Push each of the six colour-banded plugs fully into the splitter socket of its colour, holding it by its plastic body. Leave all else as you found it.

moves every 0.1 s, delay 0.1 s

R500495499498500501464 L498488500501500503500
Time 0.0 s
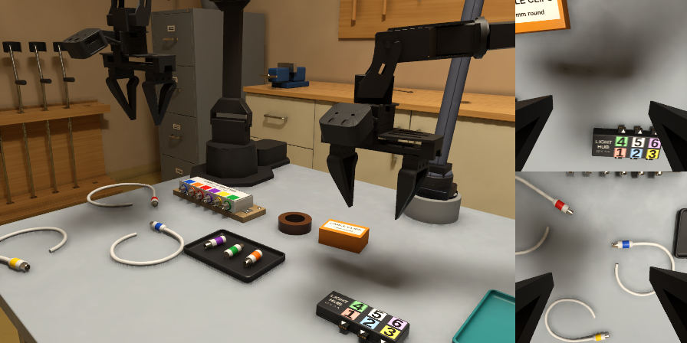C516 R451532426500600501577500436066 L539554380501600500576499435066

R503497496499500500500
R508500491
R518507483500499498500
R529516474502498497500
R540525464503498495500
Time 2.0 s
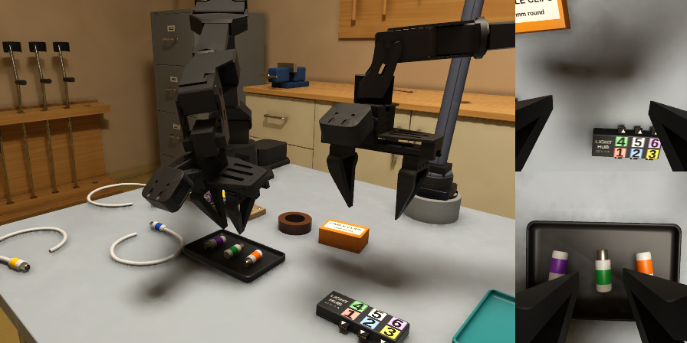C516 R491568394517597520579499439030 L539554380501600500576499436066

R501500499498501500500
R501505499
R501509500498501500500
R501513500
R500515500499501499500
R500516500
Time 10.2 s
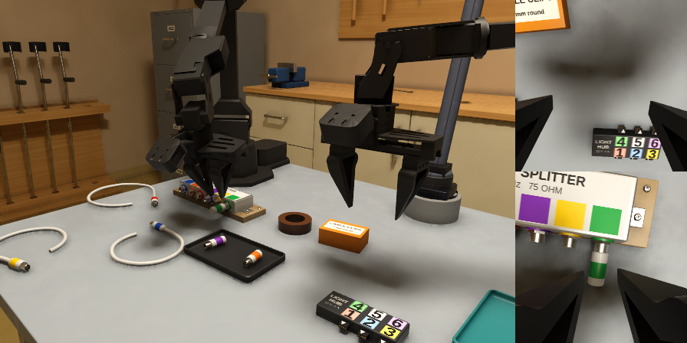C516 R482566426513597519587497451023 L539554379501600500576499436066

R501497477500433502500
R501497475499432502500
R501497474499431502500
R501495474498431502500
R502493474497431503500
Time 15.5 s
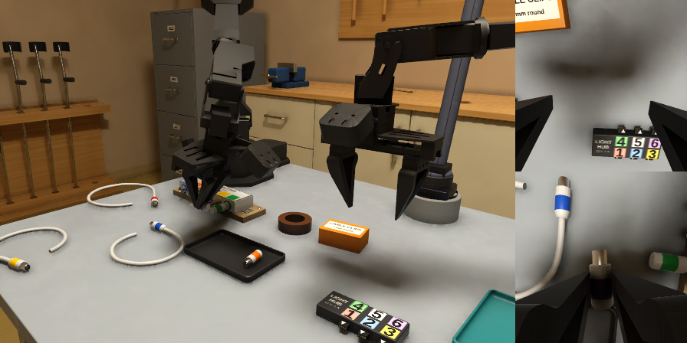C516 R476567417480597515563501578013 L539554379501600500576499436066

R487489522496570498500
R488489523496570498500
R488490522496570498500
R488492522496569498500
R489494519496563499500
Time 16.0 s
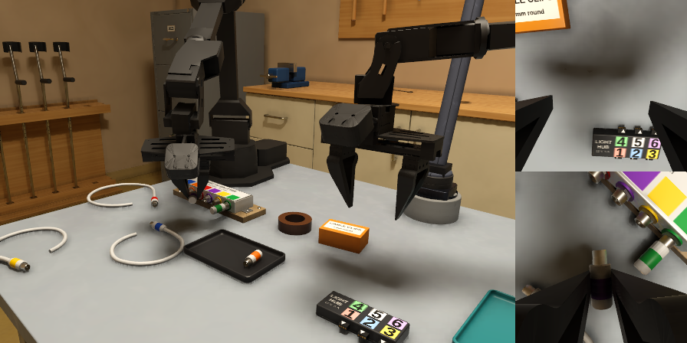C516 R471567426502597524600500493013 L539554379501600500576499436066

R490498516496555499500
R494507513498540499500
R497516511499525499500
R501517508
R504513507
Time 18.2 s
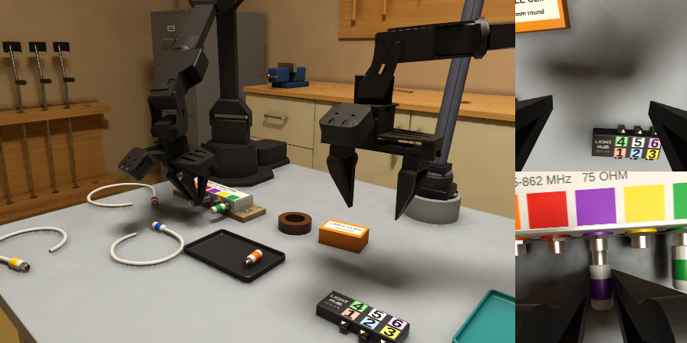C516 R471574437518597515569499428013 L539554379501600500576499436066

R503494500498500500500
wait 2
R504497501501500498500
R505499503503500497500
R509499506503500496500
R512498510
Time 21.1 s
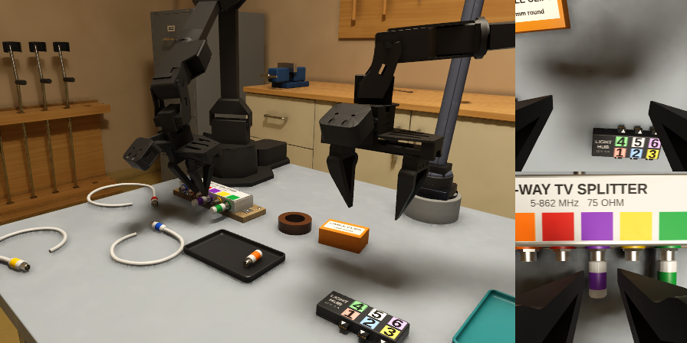C516 R473568437518597517576497435023 L539554379501600500576499436066

R515492469500442502500
R517497466501436502500
R519498463500433502500
R520498462499432502500
R520497460498432502500
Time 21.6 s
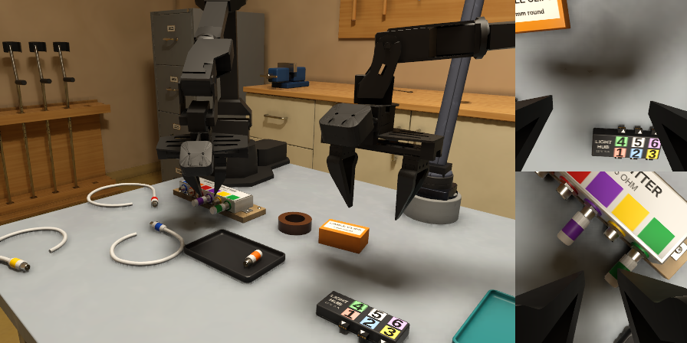C516 R479566425497597525598499518023 L539554379501600500576499436066

R520496459498432502500
R520496459498432502500
R521496458497431502500
R521496458497431502500
R521495457497431502500
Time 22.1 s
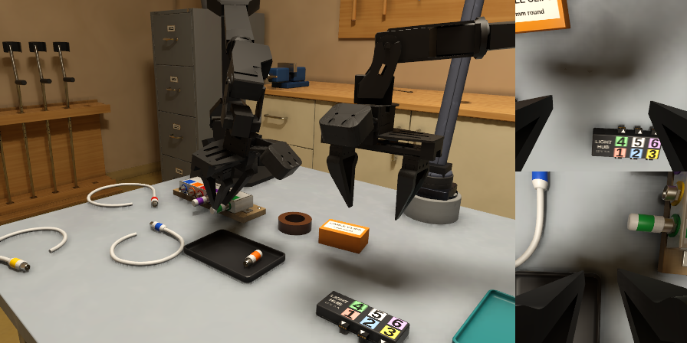C516 R486566413479597513552499585023 L539554379501600500576499436066

R522495457497432501500
R523495457496432501500
R524495457496432500500
R523495458496435500500
R521495460496440500500
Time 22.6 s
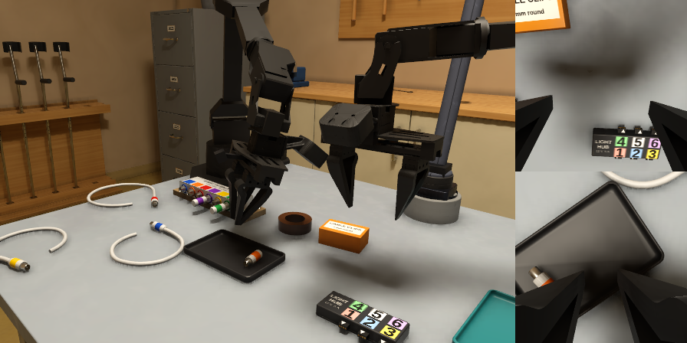C516 R494566399477597490462500592023 L539554379501600500576499436066

R517498467497451500500
R512503477498464499500
R507506485498478499500
R503506491
R501503495498496500500
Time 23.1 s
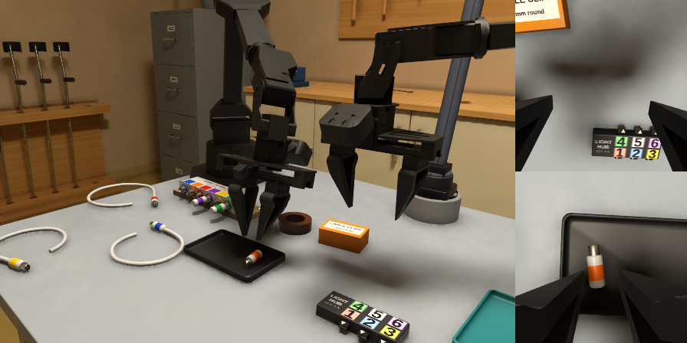C516 R499568390486597478418501557023 L539554379501600500576499436066

hold
R499500499
hold
hold
R500500499500500500507
R501502500
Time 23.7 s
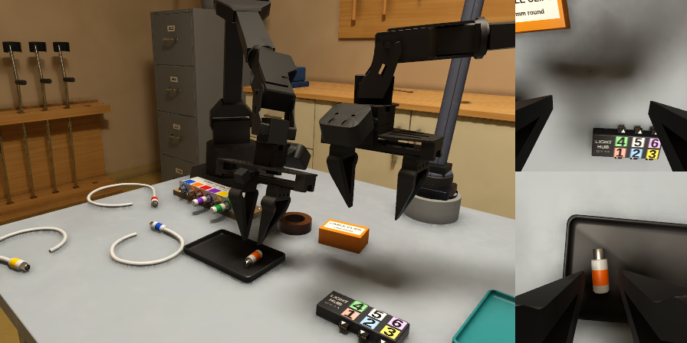C516 R499569389487596477417501555023 L539554379501600500576499436066

R501506499499499500500
R501510499
R500514499
R500516500
R500514500
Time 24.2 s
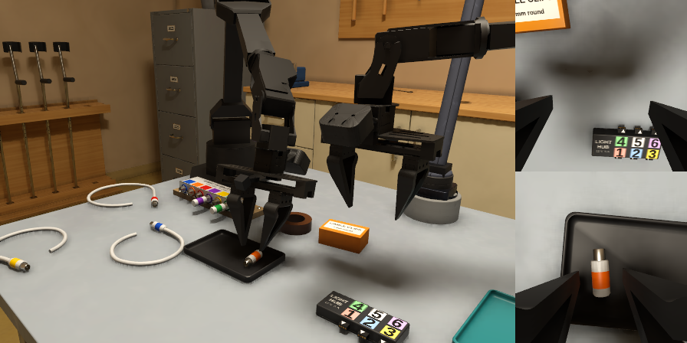C516 R499572389487596477416502555030 L539554379501600500576499436066

R500510500
hold
hold
hold
hold
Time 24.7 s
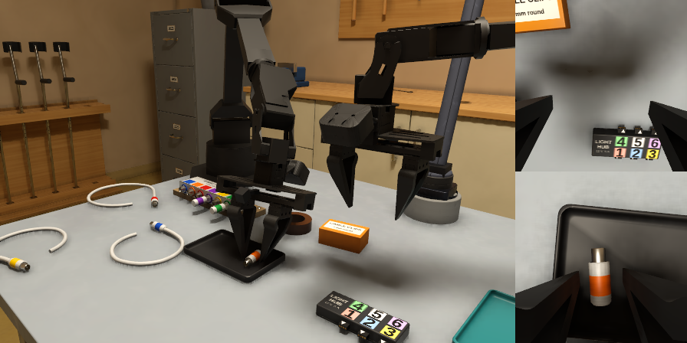C516 R499576389487596477416502554030 L539554379501600500576499436066

R500499499500500500470
hold
hold
hold
hold
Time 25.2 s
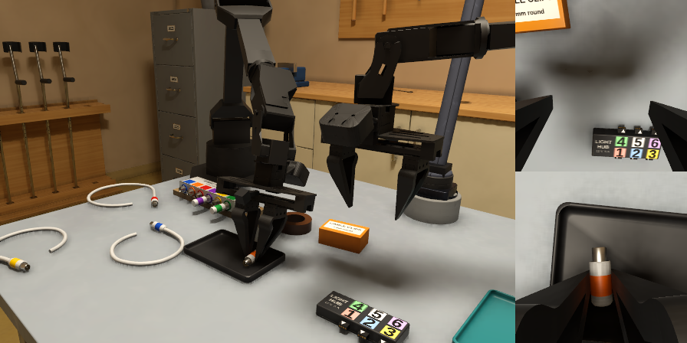C516 R499577389487597478416501554013 L539554379501600500576499436066

hold
R500495498
R500483496497500499500
R499468494495501499500
R497457497494507499500
R493448500494515499500
R486452510494529499500
R479462521496543499500
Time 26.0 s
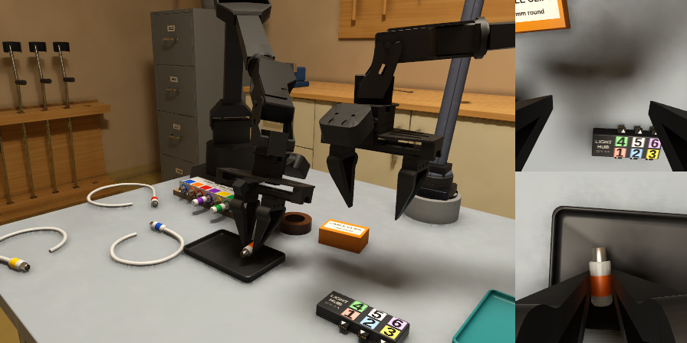C516 R498572391485597479419501559013 L539554379501600500576499436066

R474473529496555498500
R470482536498563498500
R468486539498567498500
R468488540498568498500
R468488540498569498500
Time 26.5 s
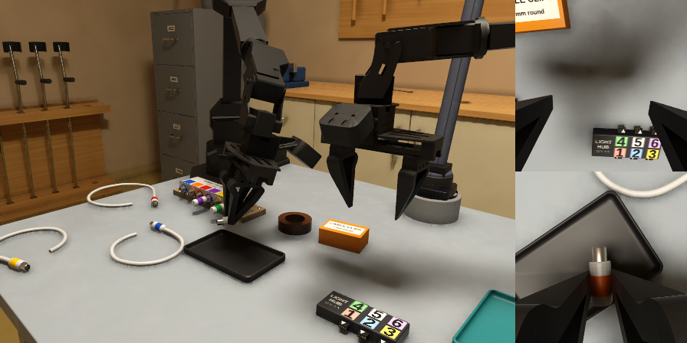C516 R489567402476597493478502598013 L539554379501600500576499436066

R469489539498569498500
R470490538498569498500
R471490538497569498500
R471490537497569498500
R470490537497569498500
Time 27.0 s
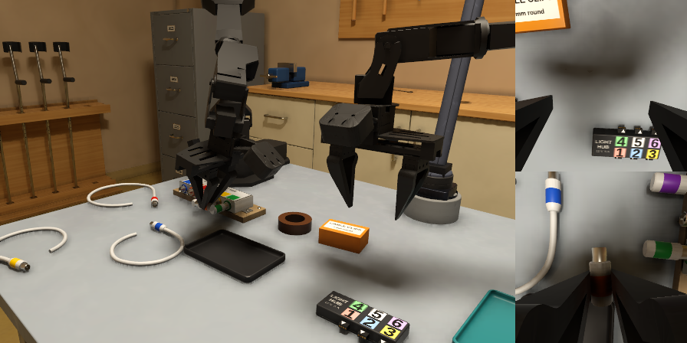C516 R477567419483597517573501568013 L539554379501600500576499436066

R470491537497569498500
R469492537496569498500
R470493537496570499500
R470493535495569499500
R473495531496562500500
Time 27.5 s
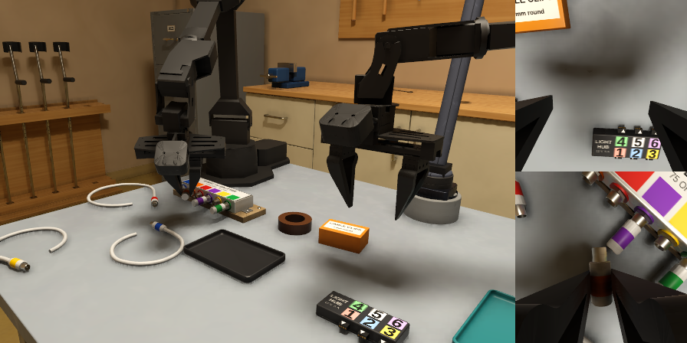C516 R466567432502597523600500490013 L539554379501600500576499436066

R477499526496552500500
R484508520498537500500
R491516514499523500500
R498516509499512500500
R503512507
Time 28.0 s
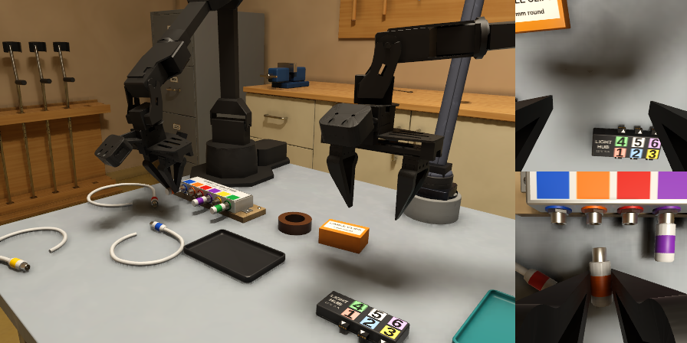C516 R459570442516597516573500431013 L539554379501600500576499436066

R505506506499502500500
R505499504498501501500
R504496502
R503494500
hold
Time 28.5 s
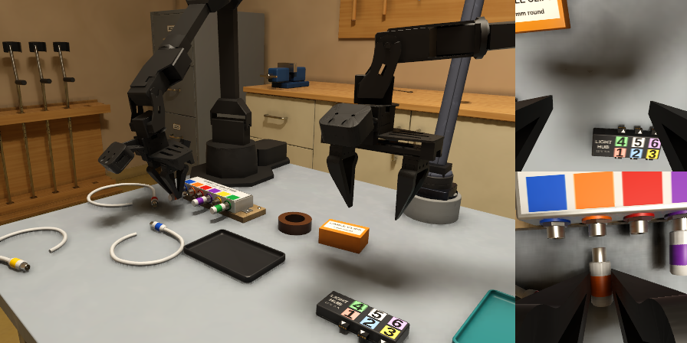C516 R460573444516597515570500428013 L539554379501600500577499436066

hold
hold
R500496499
R501497500498500501500
R501497501
R501496501
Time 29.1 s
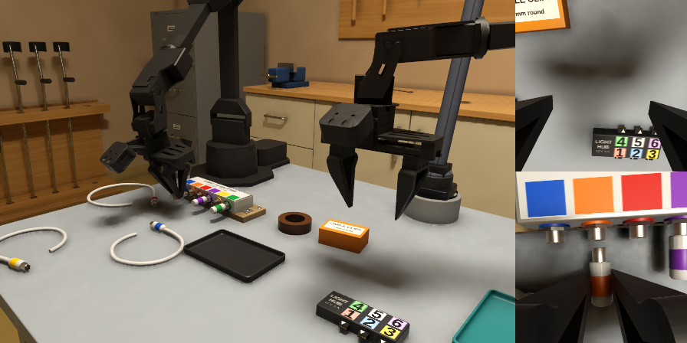C516 R460574445516597515570500428013 L539554379501600500576499436066

R501495501
R502494500
R503494501
R504494501498500500500
R503495501498500500500
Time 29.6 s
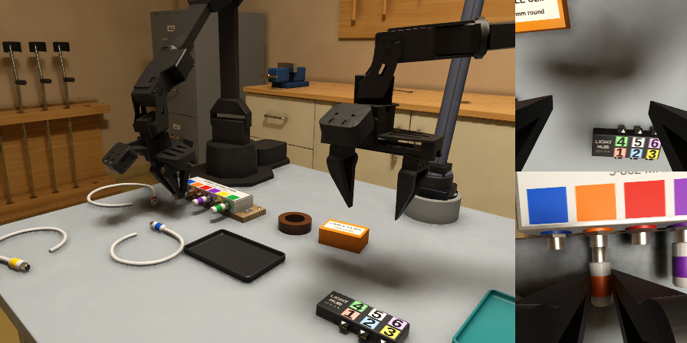C516 R461574446516597516570500428013 L539554379501600500577499436066

hold
hold
R504496502
R505497504499500499500
R508498507500500499500
R511499510502500498500
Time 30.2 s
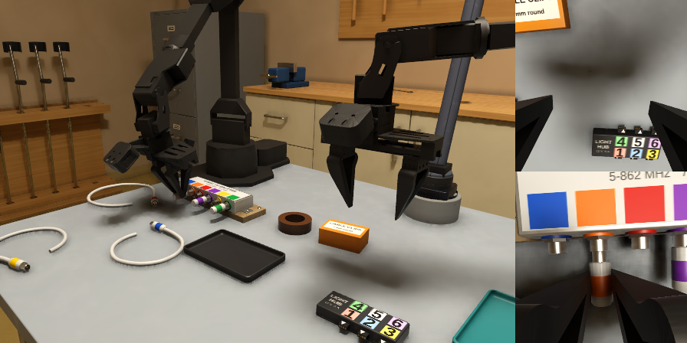C516 R461574446516597515570499428013 L539554379501600500577499436066

R514501513503500497500
R516501515504499496500
R515502515
R512501512
R508500508503499498500
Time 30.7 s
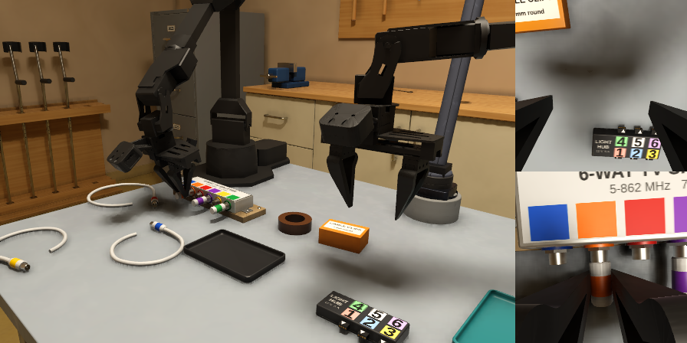C516 R462574447517597515570499428013 L539554379501600500576499436066

R504498503501500499500
R500497499500500500500
R497496496498500502500
R496496496
hold
hold
R496496495498500502510
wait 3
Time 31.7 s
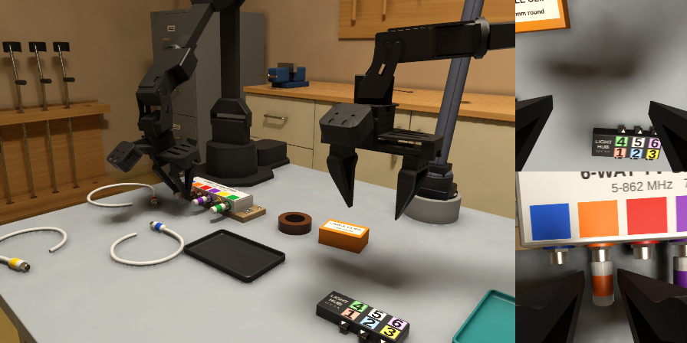C516 R462574447516597515570500428023 L539554379501600500576499436066

R497493495497500501500
R498488494496500501500
R498480494496502501500
R497471494495506501500
R495469495496515501500
R493473498497527501500
R490481499498540500500
R486487499497552500500
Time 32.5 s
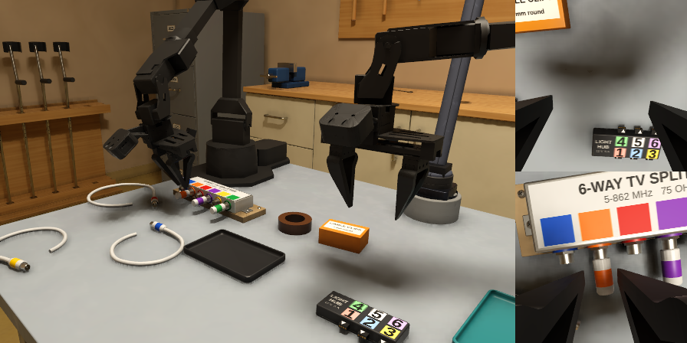C516 R462567448519597512556499417023 L539554379501600500577499436066

R483491499497559500500
R482493500496563500500
R482494500496564499500
R482495500496565499500
R482495501496565499500
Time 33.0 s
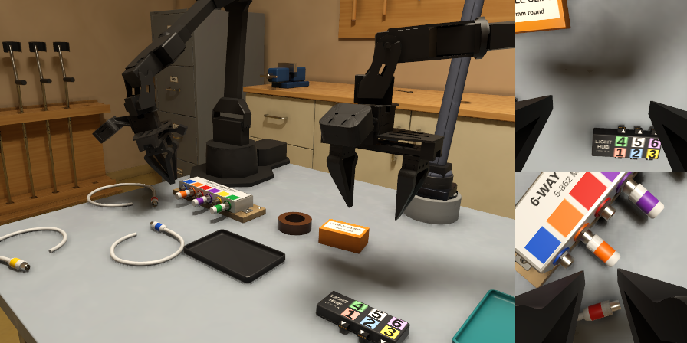C516 R456566448523597494480499402023 L539554379501600500577499436066

R482495502496565499500
R482496502496563500500
R483498501496559500500
R486503501497550500500
R490509502499537500500
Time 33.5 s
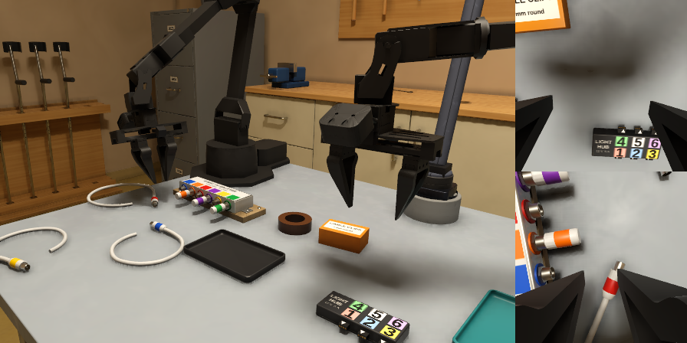C516 R450566449513596477416499445023 L539554379501600500577499436066

R493512502500524500500
R496511502
hold
R499506501
hold
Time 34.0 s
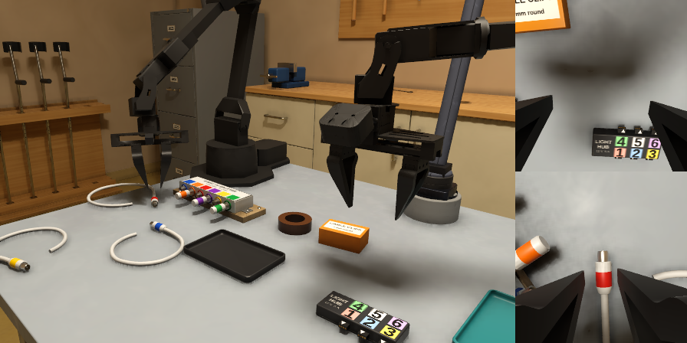C516 R447570449505596474403499476023 L539554379501600500577499436066

hold
hold
R500502500500502500507
R499505500
R499509500
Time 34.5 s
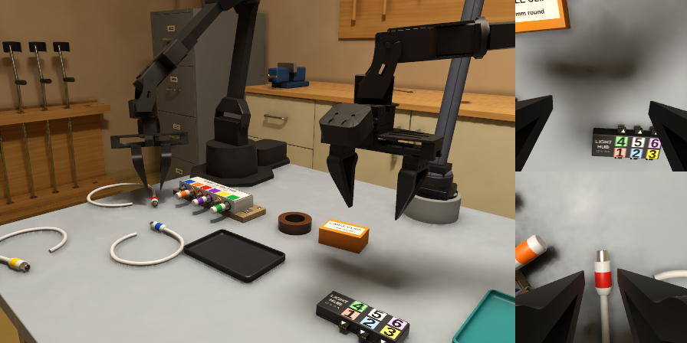C516 R447571450505596474403499477026 L539554379501600500577499436066

R499514500500502500500
R500517501
R500518501
R500515501
R500511501
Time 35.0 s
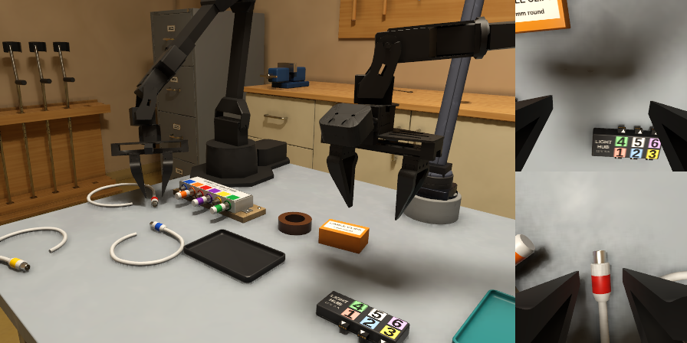C516 R447575449504596474402499479030 L539554379501600500577499436066

hold
hold
hold
hold
R500501500499500500470
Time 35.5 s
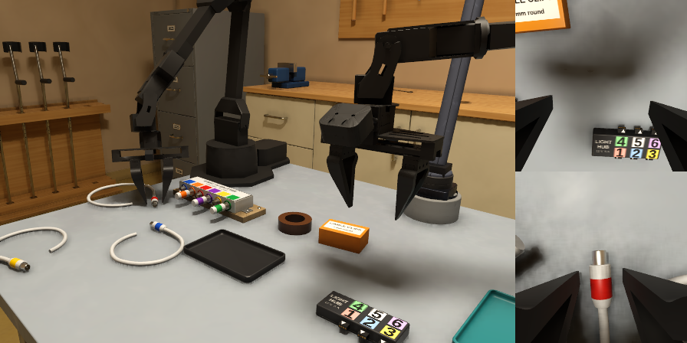C516 R447578450504596474402499479030 L539554379501600500577499436066

hold
hold
hold
R500499501
R498491499499500501500
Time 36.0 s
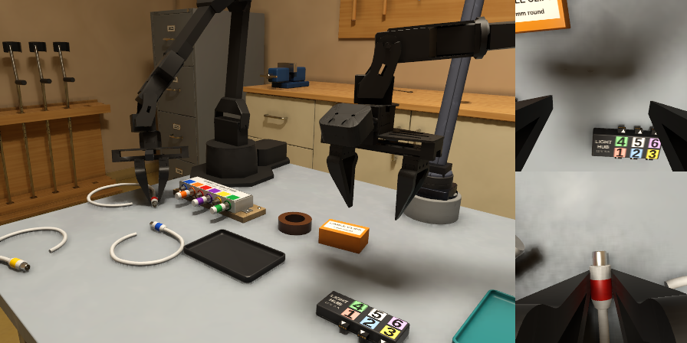C516 R447578449505596473402499479013 L539554379501600500577499436066

R496481497499501502500
R495466497498501503500
R494451495497499504500
R496442495497494504500
R499439494498487503500
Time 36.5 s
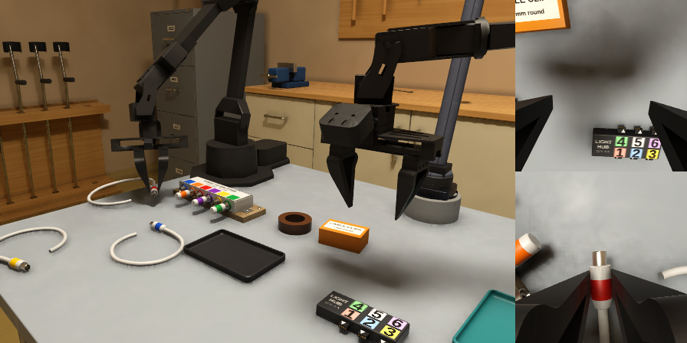C516 R447570450505596474402499479013 L539554379501600500577499436066

R504448492499474502500
R509460489500460501500
R514473487500447501500
R516483485500439502500
R517491484501435502500
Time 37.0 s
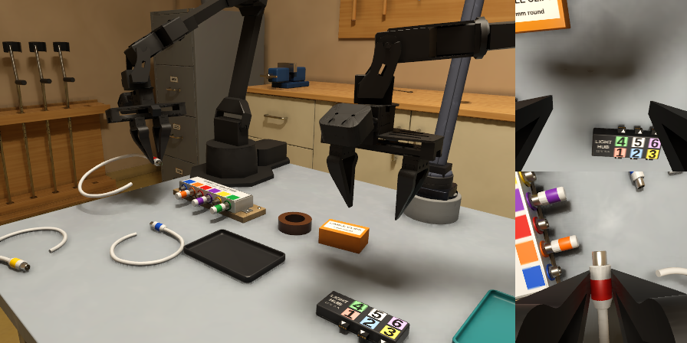C516 R450555447515597479421499438013 L539554379501600500577499436066

R517495484501434502500
R517496484501433502500
R517497484500433502500
R517498484500432502500
R516500484500434502500
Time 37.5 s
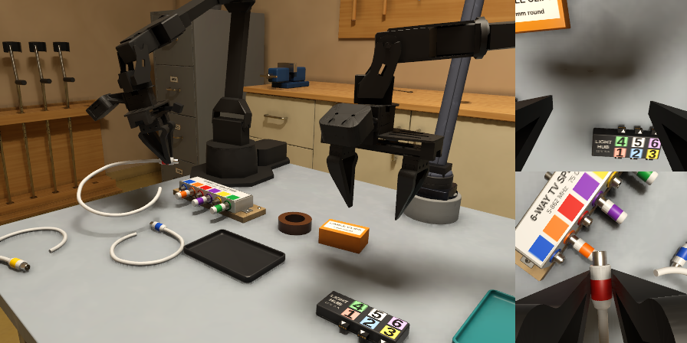C516 R457555443523597499500499400013 L539554379501600500577499436066

R514508486500441502500
R512517489500450502500
R508528492499465501500
R505535494499478501500
R504539499
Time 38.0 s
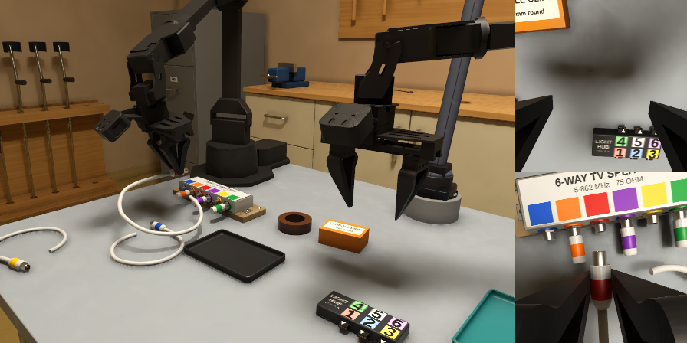C516 R462560439517598513565499424013 L539554379501600500577499436066

R504538502
R505531504
R505522504
R506510503498500500500
R506501502497500501500
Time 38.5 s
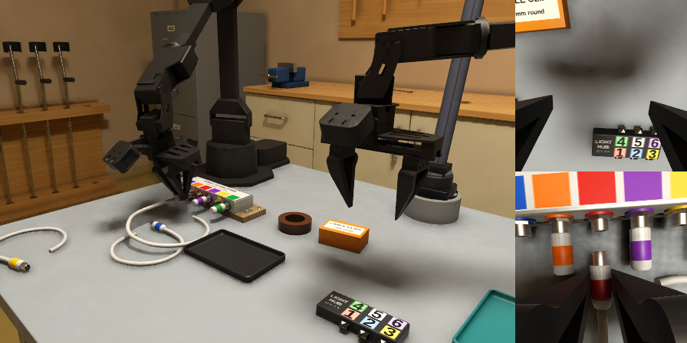C516 R464573439516598515569500428013 L539554379501600500577499436066

R505496502
hold
R502493499496500501500
hold
hold
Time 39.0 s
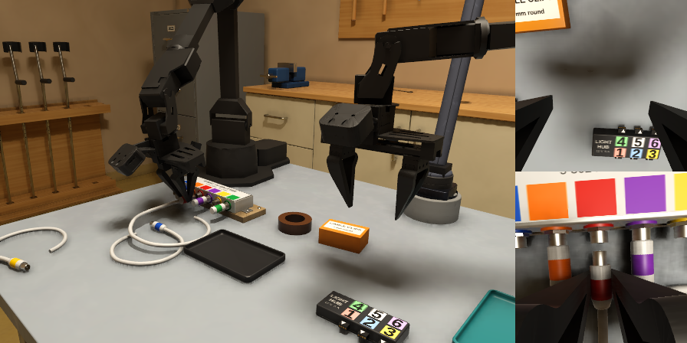C516 R465574441516598514569499428013 L539554379501600500577499436066

hold
R500495498499499500500
R500497498500499499500
R501498499501499498500
R501498498501499498500
R501496498500500499500
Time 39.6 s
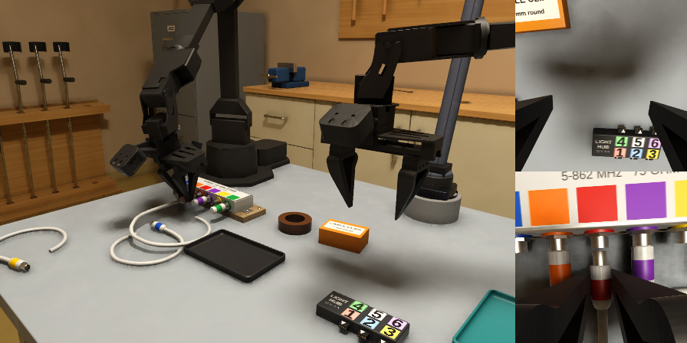C516 R466574441517597516570499429013 L539554379501600500577499436066

R502494499498500500500
R502494500
R503494502
hold
hold
hold
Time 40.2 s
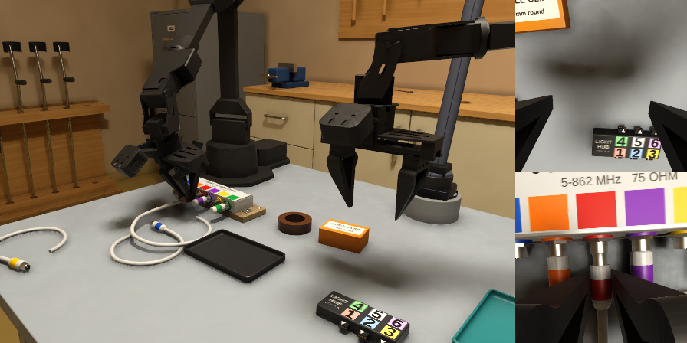C516 R466574442518597516570499428013 L539554379501600500577499436066

R504497503500499499500
R507499506501499498500
R509499508
R512499511502499498500
R515499513503499497500
R517500515
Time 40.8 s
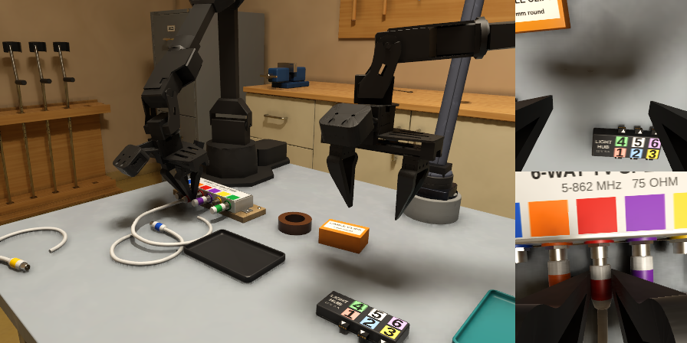C516 R467574442518597515570499429013 L539554379501600500577499436066

R516500514504499496500
R513499512
R509498507503499498500
R504497503501500499500
R500496499499500500500
R496495495498500501500
hold
hold
R495494495497500501510
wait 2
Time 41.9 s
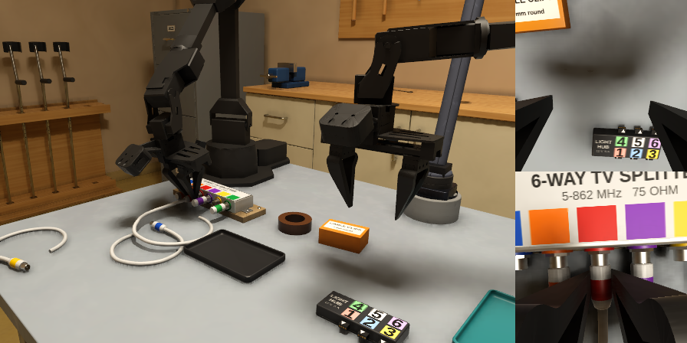C516 R468574443518597515570499429016 L539554379501600500577499436066

R497495494
R497493494
R498488493
R498481492496499502500
R497473491496494502500
R496468488496487502500
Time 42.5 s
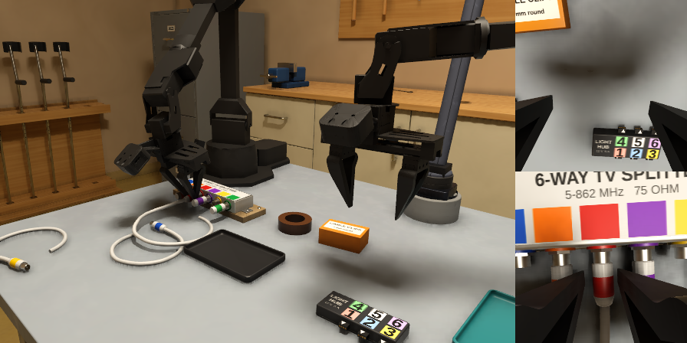C516 R467573443518597516570499429023 L539554379501600500577499436066

R494473482498472501500
R491482475499458501500
R488490468500445501500
R486497463501437502500
R486498459501432503500
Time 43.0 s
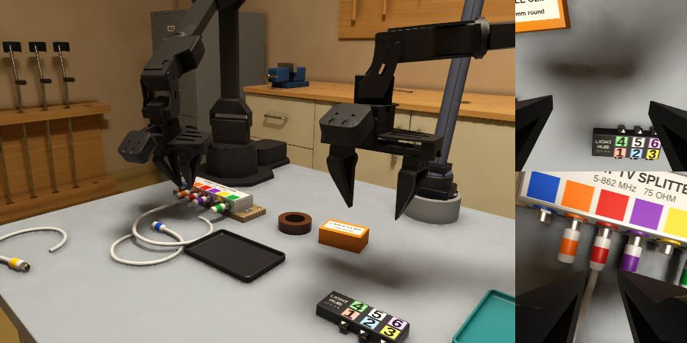C516 R465566437510597520592498461023 L539554379501600500577499436066

R486497456500431503500
R486498456499432503500
R486500458499437502500
R488505466499448502500
R492510476499461502500
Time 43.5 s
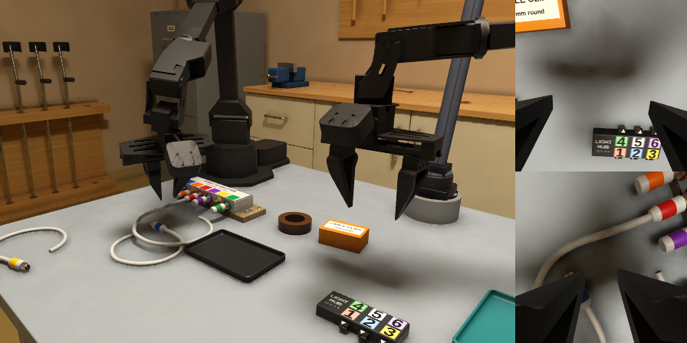C516 R460566423488597521587500549023 L539554379501600500577499436066

R495511486499477501500
R497509492499488501500
hold
R499503499
hold
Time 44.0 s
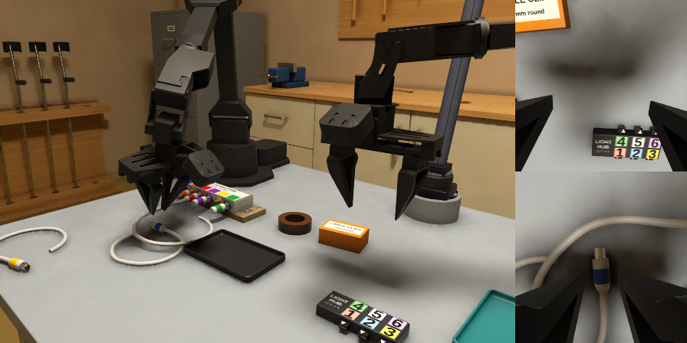C516 R457570418481597516565501576023 L539554379501600500577499436066

hold
R500501499500498500507
R500503499
R500508499
R500513500
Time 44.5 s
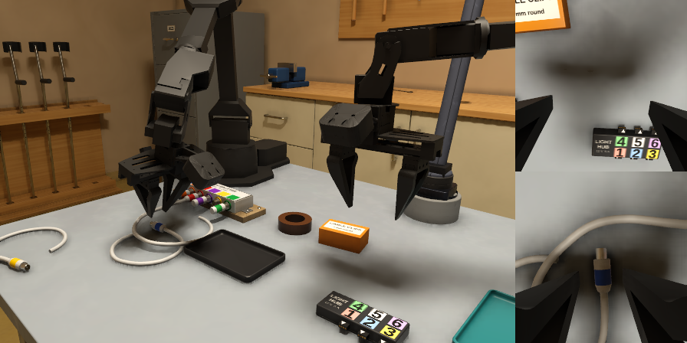C516 R457571417481597516565501576030 L539554379501600500577499436066

R500517500
R500517500
R500514500
R500510500
R500506500
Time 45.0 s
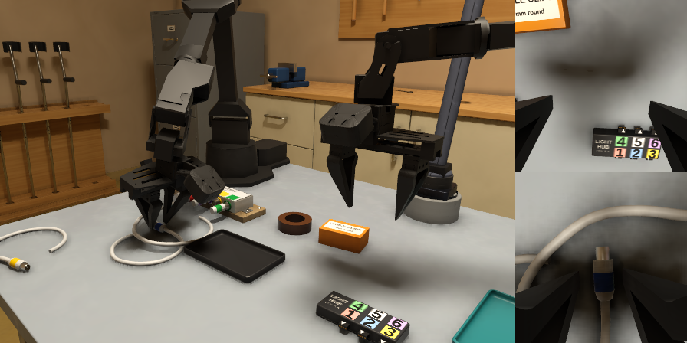C516 R457577417481597515564500577030 L539554379501600500577499436066

hold
hold
hold
R500500501499500500470
hold
hold
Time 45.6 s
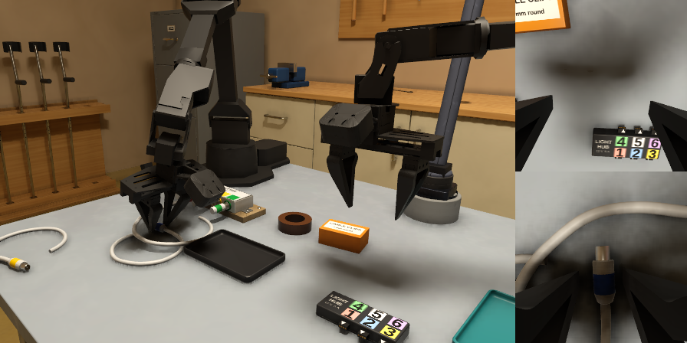C516 R457578417481597515564500577024 L539554379501600500577499436066

hold
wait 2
R499497499
R499490500498500501500
R499483502497500501500
R503480507496500501500
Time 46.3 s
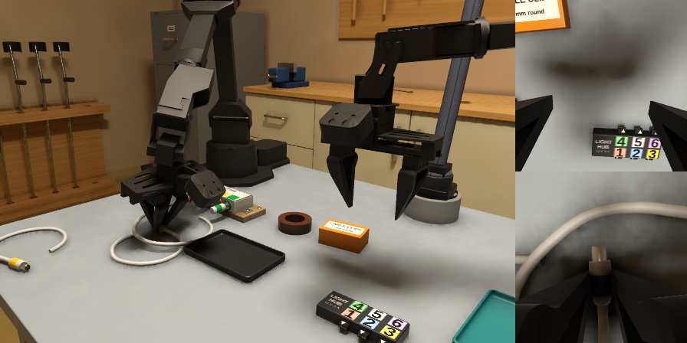C516 R457578418481597515564500577013 L539554379501600500577499436066

R508480512
R514483517
R519486521496500500500
R520482522
R519473521497500500500
